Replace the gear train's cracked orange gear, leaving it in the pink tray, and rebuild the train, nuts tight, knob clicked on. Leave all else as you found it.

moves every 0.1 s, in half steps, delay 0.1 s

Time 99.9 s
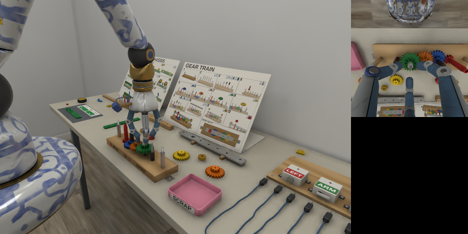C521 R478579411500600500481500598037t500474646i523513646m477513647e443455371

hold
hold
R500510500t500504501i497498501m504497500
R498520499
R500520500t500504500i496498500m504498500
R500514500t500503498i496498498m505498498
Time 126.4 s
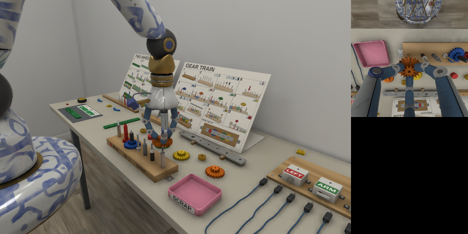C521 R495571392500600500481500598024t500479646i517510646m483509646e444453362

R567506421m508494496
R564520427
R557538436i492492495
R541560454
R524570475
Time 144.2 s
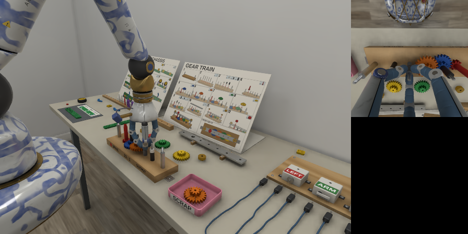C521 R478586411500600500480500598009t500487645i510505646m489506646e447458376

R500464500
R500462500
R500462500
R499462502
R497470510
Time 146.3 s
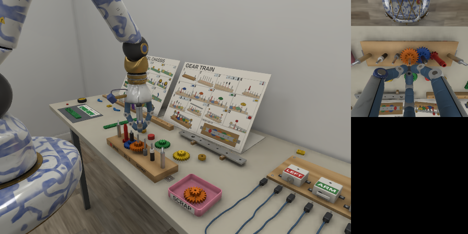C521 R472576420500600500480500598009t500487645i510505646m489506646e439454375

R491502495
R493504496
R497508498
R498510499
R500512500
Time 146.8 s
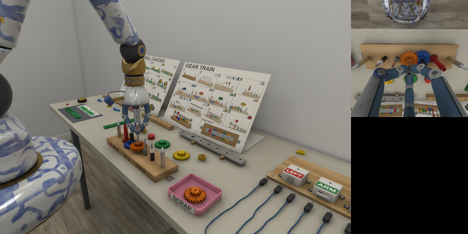C521 R471577419500600500480500598009t500487645i510505646m489506646e439454375

R501512498
R501510498
R498510499
R498510499
R500510500i489496494m509496495
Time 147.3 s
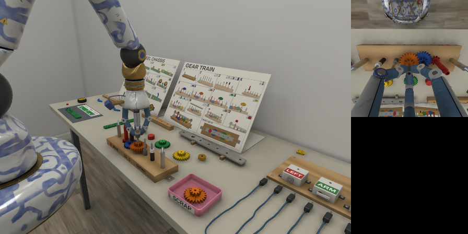C521 R471580419500600500480500598009t500487645i510505646m489506646e441455376

R500510500
R500510500
R500512500
R500512500
R500510500
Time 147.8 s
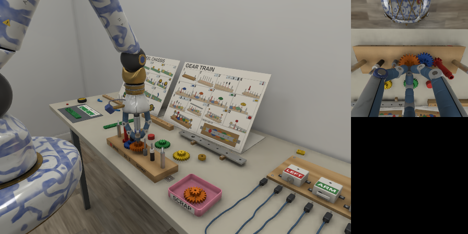C521 R471583419500600500480500598009t500487645i510506646m489507646e442456378

R500506500
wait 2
R500500500
hold
Rt500503499i495498498m505497498
Rt500500501i499500500m501500500
R500498500t500499500i501500500m499501500
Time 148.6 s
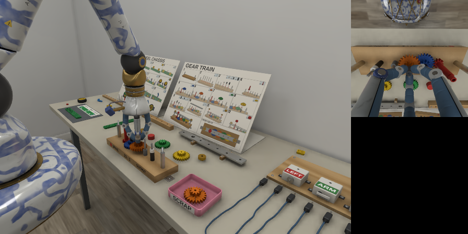C521 R471585419500600500480500598009t500487646i510506646m488507646e443457379

Rt500499499i501501499m499501499
R500498500t500498499i502501499m498501499
Rt500497500i502501500m498501500
R500488500t500491501i509505501m492504501
R500470500t500491501i510506501m492505501
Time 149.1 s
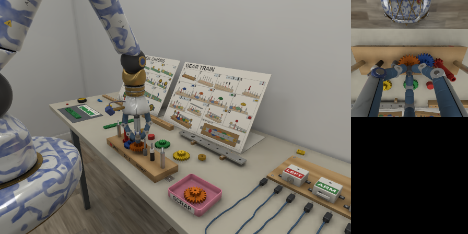C521 R471584419500600500480500598015t500484646i512507646m486508645e443457379

R503460502t500493501
R511460509
R527468525
R549480547t500499500
R563500563
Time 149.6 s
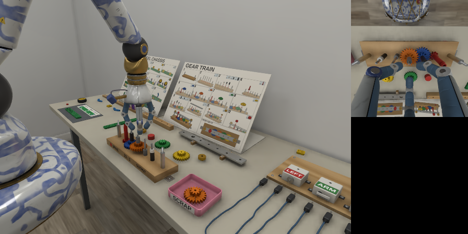C521 R474575421500600500480500598035t500475647i522513647m478513646e440455376

R568520566
R558542555
R541566541
R523572523
R508558510
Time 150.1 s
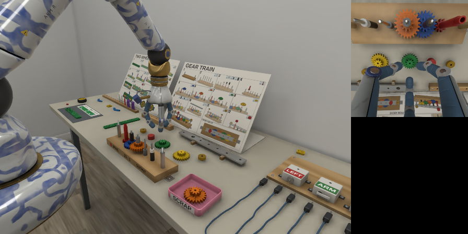C521 R489583436499600499480500598036t500474647i522513647m478513646e454467387

R502536501
hold
hold
R498500499
hold
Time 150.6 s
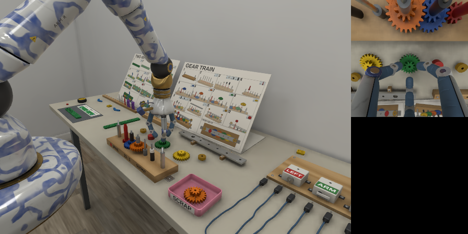C521 R490591438500600500480500598036t500474647i522513647m478513646e457472391

R500502500
R502506501
R502510501
R500510500
R500510500
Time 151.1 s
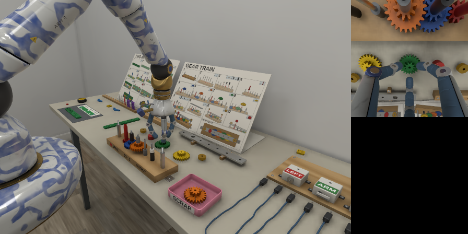C521 R491593438500600500480500598036t500474647i522513647m478513646e457473391

R500510500
R500510500
R500510500
R500510500
R500510500
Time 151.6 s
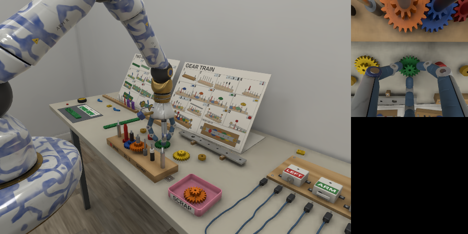C521 R491596438500600500480500598036t500474647i522513647m478513646e458474392

R500508500
hold
R500500500m499500500
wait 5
Rt500505500i496498500m504498500
hold
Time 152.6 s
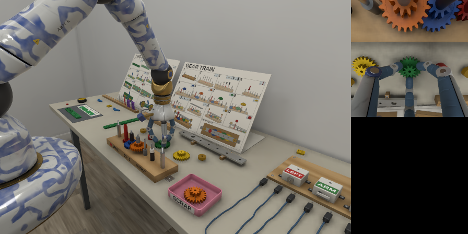C521 R491597438500600500480500598036t500474647i522513646m478513646e459475393

Rt500505500i496497500
Rt500505500i496497500m504498500
Rt500501500i500499500m504498500
Rt500501499i499499499m502499500
Rt500505498i494497497m504498498
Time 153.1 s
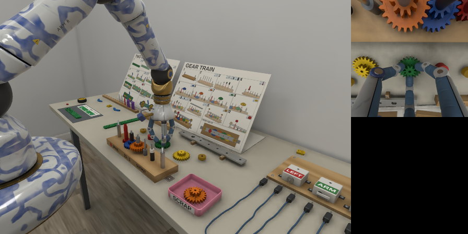C521 R491597438500600500480500598027t500479647i519511647m482510647e459475393

Rt500508497i490494496m507496496
hold
hold
R500490500
R498472499i492494496
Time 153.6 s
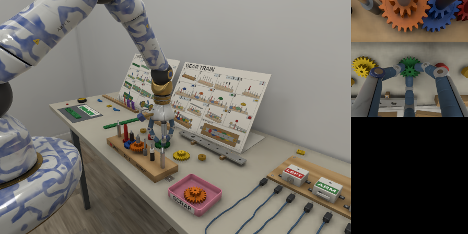C521 R491597438500600500480500598024t500481647i518511647m483509646e459475393

R499448495
R499422490
R494412478
R487420460t500507497i490493495m508497497
R480440439t500508496i489492494m509497496
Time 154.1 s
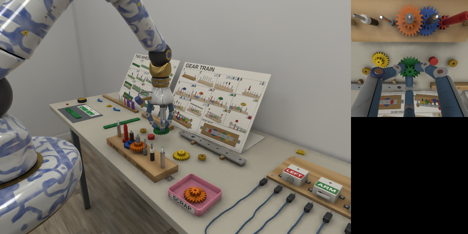C521 R489579434500600501480499598024t500481646i518511647m483509646e453466386

R478468424t500509496i488492494
R477490426
R481502442t500508497i489492495m510497496
R489504463
R496502484
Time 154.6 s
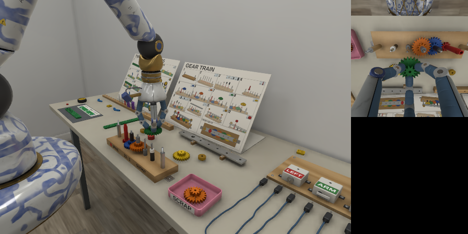C521 R484573418500600501480499598024t500481646i518511647m483509646e444456374

hold
hold
R500498500
R498500496
R494500494
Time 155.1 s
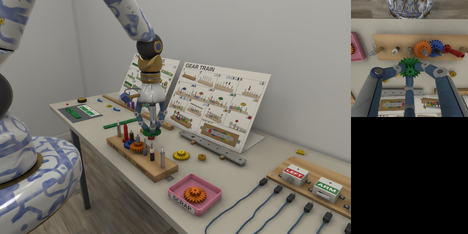C521 R483574416500600500480500598023t500482646i519511647m484510646e443455373

R492500493500498500500
R491502492
R491502492
R492500493500498500500
R493500491
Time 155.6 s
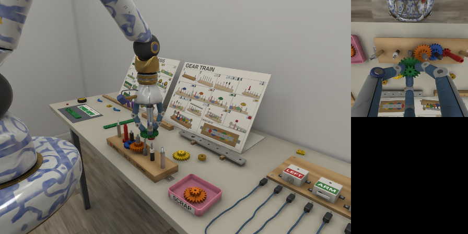C521 R481574414500600500479500598023t500482646i519511647m484510646e442454372

R493502491
R492502493
R492500493500498500500
R492500493
R492502493i488491494m509498497
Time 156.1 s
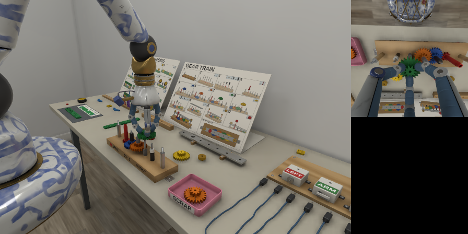C521 R479574412500600500478500597023t500482646i519511647m484510646e441454371

R494504494
R496506495
R499508497
R500510500
R500512500
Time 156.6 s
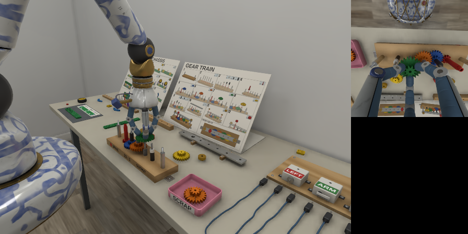C521 R478576411500600500478500598024t500482646i519511647m484510646e441453371

R498510499
R500510500t501507497i487492493m509496496
R500510500500498500500
R500510500
R498510499
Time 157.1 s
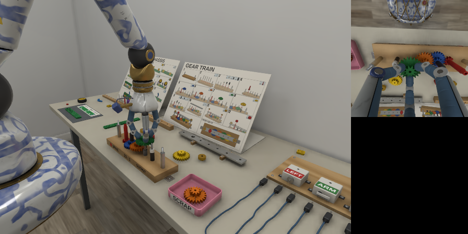C521 R478579411500600500477500597024t500481646i518511647m484510646e443455372

R500510500
R500510500
R500510500
R500510500
R500510500
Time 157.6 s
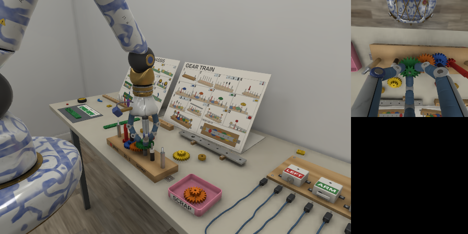C521 R478582411500600500477500597024t500481646i518511646m484510646e444456373

R498510499
R498510499
R500510500
R500510500
R500508500
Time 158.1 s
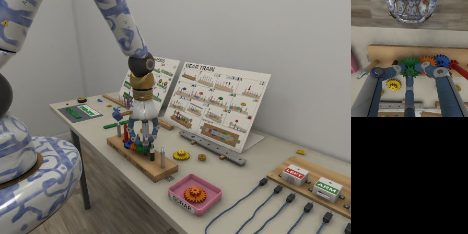C521 R478585410500600500477500597024t500481646i518511646m484510646e446457375

R500506500
hold
hold
R500500500t500504499i493496497m505499498
Rt500501500i499500500m501500500
Rt500499500i501500500m499500500
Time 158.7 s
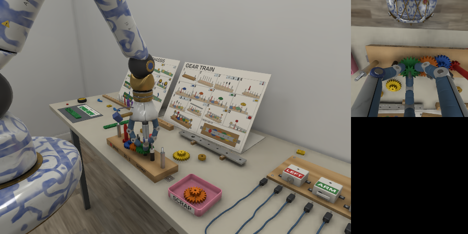C521 R478586410500600500477500597024t500481646i518511646m484510646e447458375

R500500500t500498500i501500500m499501500
Rt500498500i502501500m498501500
R500496500t500497500i502501500m498502500
R500484500t500496500i504502500m497502500
R500470500t500496500i502501500
R500460500m498501500
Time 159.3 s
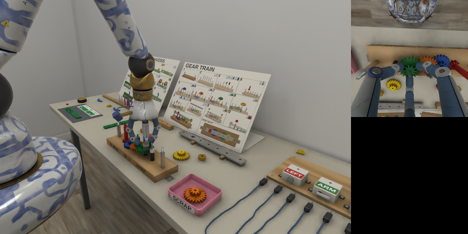C521 R478585411500600500477500597032t500477647i522513647m480512646e446457374

R502460497500502500500m498501500
R512470488
R522482478500502500500
R530494469500504500500
R529506466
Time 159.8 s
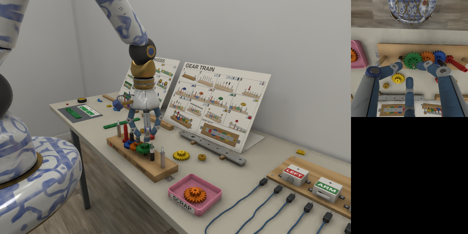C521 R480576408500600500478500598036t500474647i523513647m478513646e441453370

R520516477499502502500
R508520491
R501512498
hold
hold
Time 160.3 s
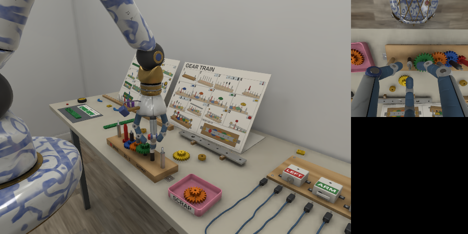C521 R485579403499600500480500598036t500474647i523513647m478513646e445455369

R500516500t500505500i496497500m504498500
R500532500
R499532502i496498500m504498500
R499524502t500504498i495497498m504497498
R500512500t500500499i499500500m501499500
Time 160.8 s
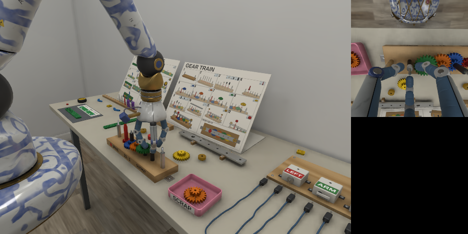C521 R485584403499600500480500598029t500479647i520511647m481512646e448457371

Rt500499500
hold
hold
Rt500504500i496497500m504498500
Rt500509500m508495500
Rt500504500i496497500m504498500
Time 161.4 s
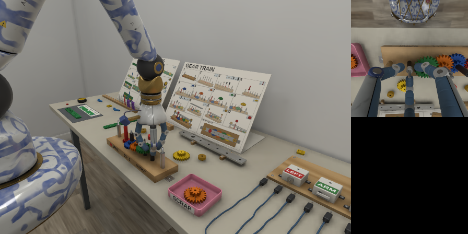C521 R485586403499600500480500598024t500480646i517510647m483510646e449458371

Rt500504500i495497500m504497500
Rt500501500i499499499m501499499
Rt500504498i495497497m505497497
Rt500507497i491495495m509495495
Rt500508496i490495495m510494495
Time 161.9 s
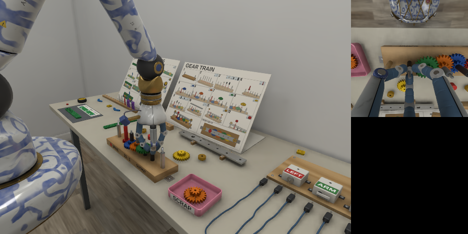C521 R485586403499600500480500598012t500486646i513507646m488507646e449458371

R500492500
R500480500
R500468500
R501462498i492494496
R500462500
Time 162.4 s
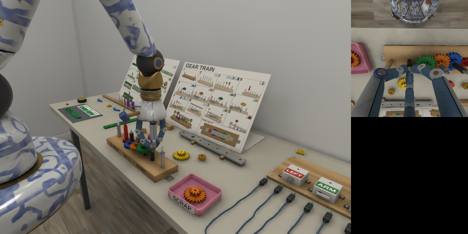C521 R485582403500600500480500598009t500487646i511507645m490506645e447456370

R500462500500500500500
R497468510
R490480524
R486492536
R482500543
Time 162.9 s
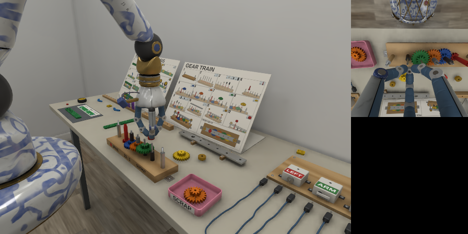C521 R483573406500600500480500598009t500487646i511506646m490506645e441453368

R484510535
R492520521
R497520510
R498510503
hold
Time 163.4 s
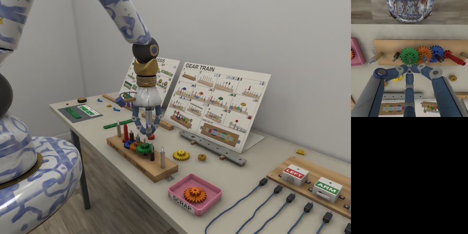C521 R481576413500600500480500598009t500487646i511506646m490506645e443455372

hold
hold
R499500497m507494495
R496502495
R492502493
R492502493
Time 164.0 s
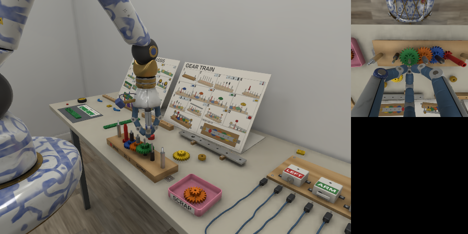C521 R480577413500600500480500598009t500487646i511506646m490506645e443455372

R492502493
R492502493
R494504494
R497508498
R498510499
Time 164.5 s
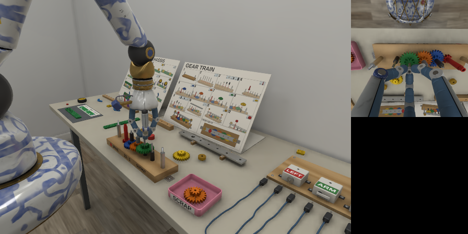C521 R478578411500600500480500598009t500487646i511506646m490506645e442454372

R500510500
R500510500
R500512500
R500512500
R500510500t500508496i493494495m507494496
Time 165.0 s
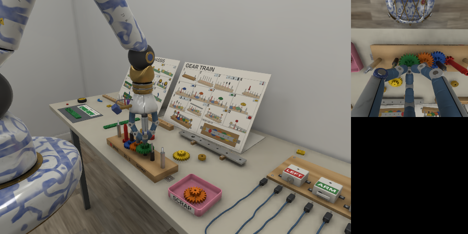C521 R478580411500600500480500598009t500487646i511506646m490506645e444455373

R500510500
R500510500
R500508500
hold
hold
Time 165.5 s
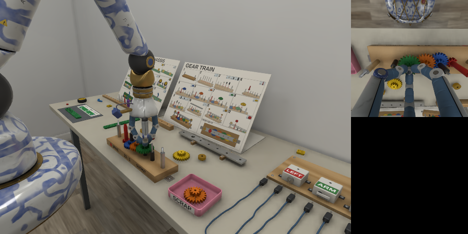C521 R478583411500600500480500598009t500487646i511506645m490506645e445457374

hold
Rt500505498i496497498m504496498
R500498500t500501500i499499500m501499500
Rt500499500i501500500m499500500
Rt500499500i501501500m499501500
R500498500t500498499i502501499m498501499
R500496500t500498499m498501499
